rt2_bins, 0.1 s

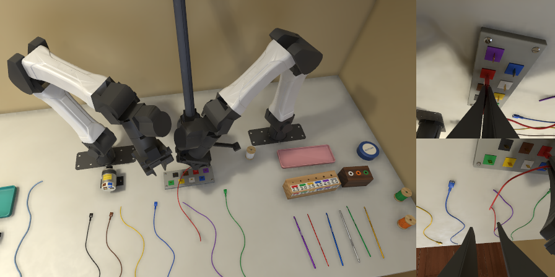R 205 -115 126, 44 26 -86, -41 91 7, 26. L 168 -5 40, 0 -45 -89, 100 0 1, 3. Camera 601 -43 840, -55 9 -83, 16 99 1

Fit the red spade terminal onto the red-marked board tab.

0 128 128 128 128 128 128 166 128 128 128 128 128 128 255
